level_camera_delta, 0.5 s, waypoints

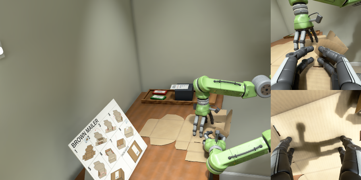R 270 848 1428, -1 100 1, -58 0 -81, 126, tips 18 -75 146, 18 74 146, -18 74 147, -18 -74 146. L 290 820 1289, 16 12 98, 97 17 -18, 11, tips 19 13 147, 18 -13 146, -18 -13 147, -18 12 146. Base. Camera 1638, -4 38 92, 99 12 0

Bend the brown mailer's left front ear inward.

R506495499499498499482t500513504i500488505m500495502r500507502 L477482468494500477536t500521500i500480501m500480500r500525501 B500500500
